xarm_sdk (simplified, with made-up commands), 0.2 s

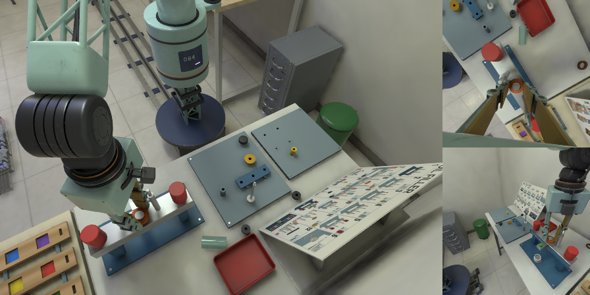R 840 -480 160, -1 0 -100, 77 -64 0, 42. Base. Camera 1126 -412 764, -48 28 -83, 50 86 0
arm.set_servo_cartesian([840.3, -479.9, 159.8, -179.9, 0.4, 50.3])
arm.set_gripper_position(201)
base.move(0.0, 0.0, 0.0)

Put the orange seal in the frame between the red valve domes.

arm.set_servo_cartesian([840.2, -479.9, 154.0, -179.9, 0.4, 50.3])
arm.set_gripper_position(175)
